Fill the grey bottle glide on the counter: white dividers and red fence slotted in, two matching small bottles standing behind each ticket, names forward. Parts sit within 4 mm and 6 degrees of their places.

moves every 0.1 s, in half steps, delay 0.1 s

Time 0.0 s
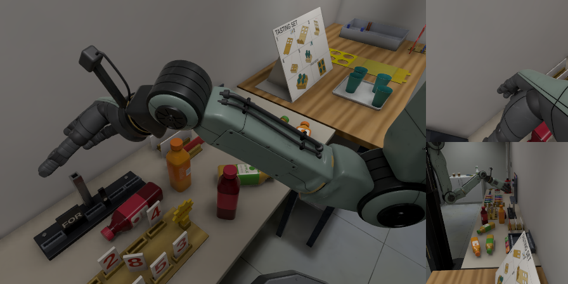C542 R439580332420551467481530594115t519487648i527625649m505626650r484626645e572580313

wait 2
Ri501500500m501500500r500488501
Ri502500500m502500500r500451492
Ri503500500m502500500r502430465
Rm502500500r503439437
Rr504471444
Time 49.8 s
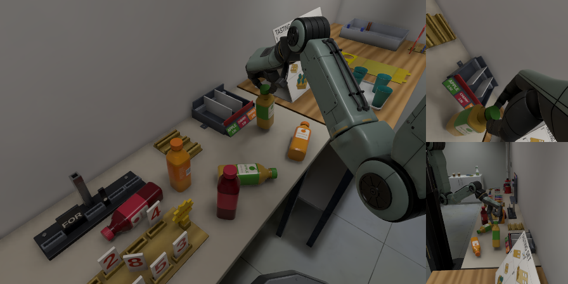C542 R544603428531588537423500564011t520535648i521577650m509554575r486552568e578580315

R426434516507500493500
R417440527507502493500
R412450533507500493500
R409468537508500494500
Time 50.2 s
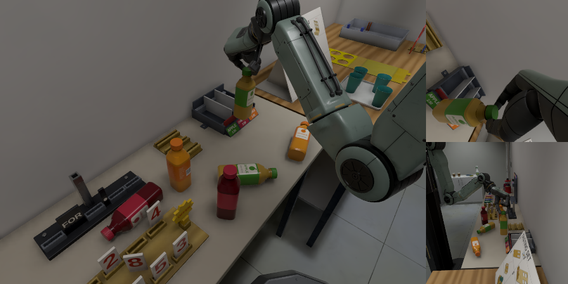C542 R528590432537582543423501564011t521535648i521577650m509554575r486552568e573579324

R407486541510500493500
R410500542510500493500
R416504540509500496500
R431506534508498497500
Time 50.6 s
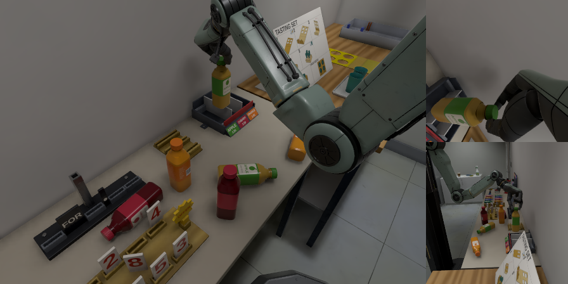C542 R509588442542577548424501565011t521536648i521577650m509554575r486552568e561576336

R452506525508498497500
R471506515t499520493i504478493
R486506505503498501500
R496504501
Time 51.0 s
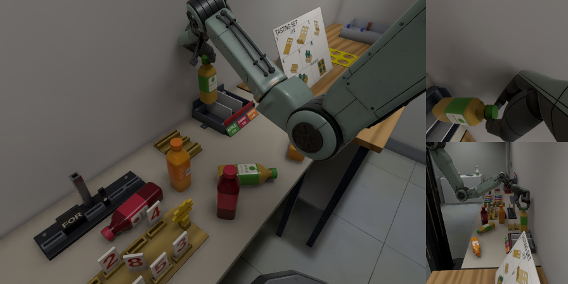C542 R499589447543575551423500564011t522535648i521577650m509554575r486552568e554573341

hold
hold
R502498499
hold
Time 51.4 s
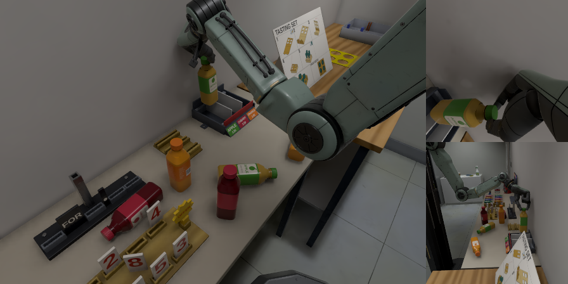C542 R499590447542574552423500564011t521535648i522577650m509554575r486552568e554573341

hold
R501496497
hold
R502496499
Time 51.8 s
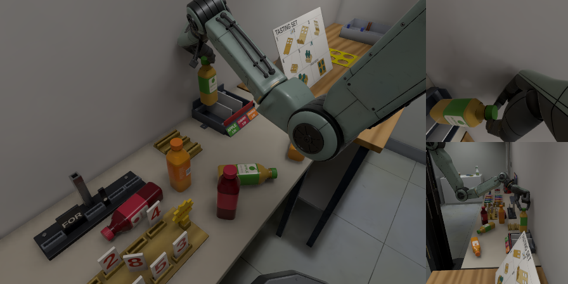C542 R499590447542574552423500564011t521535648i522577650m509554575r486552568e554573340

hold
hold
hold
R501496497498502501500
